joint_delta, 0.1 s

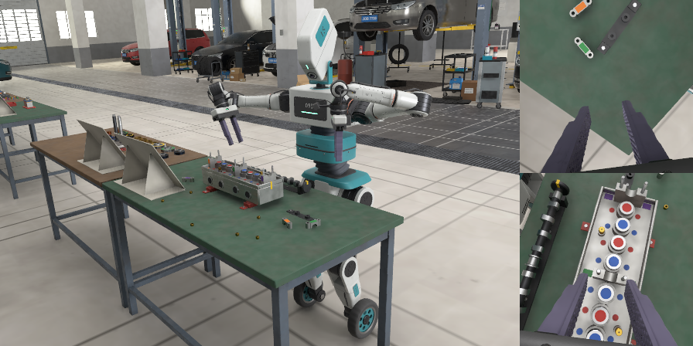R joints 86 65 -66 107 114 -94 -49, 406 -231 255, -5 42 -91, 100 10 -1, 50. L joints 136 74 -113 121 111 -102 1, 345 336 271, 1 0 -100, -71 -71 -1, 43. Torso joints 386. Base. Camera 1667 1447 763, -61 -73 -30, -76 65 -5

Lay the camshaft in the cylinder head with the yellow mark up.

R501505502508502502502500 L504505502507502497503500 B491500500
